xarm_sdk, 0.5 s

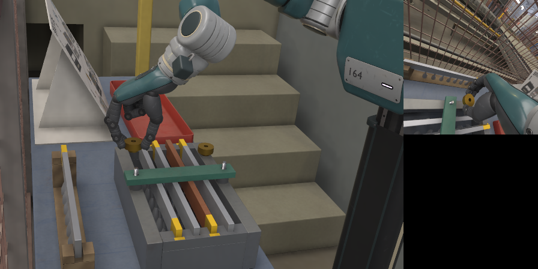R 562 -112 150, 1 1 -100, 72 -70 0, 24, tips 15 28 124, 24 66 126, 6 68 125, -10 43 56, -22 42 51. Base. Camera 967 573 549, -57 -70 -43, -80 59 10
arm.set_servo_cartesian([561.8, -112.1, 150.4, -180.0, -0.7, 45.7])
arm.set_gripper_position(213)
arm.move_thumb(15.4, 27.7, 124.4)
arm.move_index(24.0, 65.9, 125.7)
arm.move_middle(6.4, 67.6, 125.4)
arm.move_ring(-10.3, 42.9, 55.6)
arm.move_little(-21.9, 41.6, 50.9)
base.move(0.0, 0.0, 0.0)

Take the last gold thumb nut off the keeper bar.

arm.set_servo_cartesian([542.5, -171.2, 135.7, -179.7, -0.2, -11.4])
arm.set_gripper_position(79)
arm.move_thumb(17.4, 49.2, 117.4)
arm.move_index(22.0, 53.9, 121.7)
arm.move_middle(6.4, 58.0, 121.7)
arm.move_ring(-10.5, 43.2, 55.1)
arm.move_little(-21.4, 41.2, 51.3)
base.move(-0.1, 0.0, 0.0)
